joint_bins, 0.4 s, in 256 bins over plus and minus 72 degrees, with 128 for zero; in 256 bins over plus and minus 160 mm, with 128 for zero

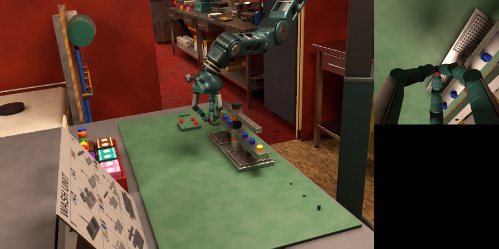R joints -69 47 51 -24 -65 -143, 333 543 1030, 2 -1 -100, -82 -58 -1, 9, tips 0 -13 152, 12 7 153, -11 6 152. Torso joints 830. Base. Camera -92 1678 1487, 38 -85 -37, -92 -38 -9

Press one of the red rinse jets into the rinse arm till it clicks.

113 133 130 127 119 130 0 128 128 128 128 128 128 128 128 128 128 128 128 128
